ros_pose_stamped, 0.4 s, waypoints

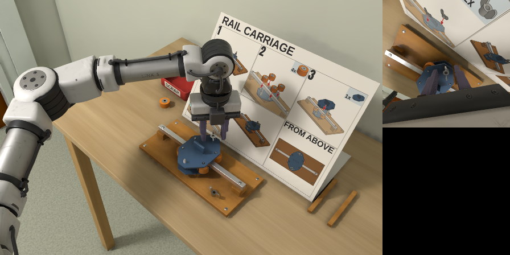R 800 51 71, 0 0 -100, 81 -59 0, 38. Base. Camera 334 -392 748, 47 52 -71, 75 -66 0
pose: {position: {x: 0.8000, y: 0.0505, z: 0.0709}, orientation: {x: 0.891, y: 0.455, z: 0.002, w: 0.001}}
gripper: {position: 0.0381}
base: {forward: 0.0000, left: 0.0000, turn_left: 0.000}

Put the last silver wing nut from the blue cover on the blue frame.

pose: {position: {x: 0.7997, y: 0.0501, z: 0.0709}, orientation: {x: 0.891, y: 0.455, z: 0.002, w: 0.001}}
gripper: {position: 0.0000}
base: {forward: 0.0000, left: 0.0001, turn_left: 0.000}
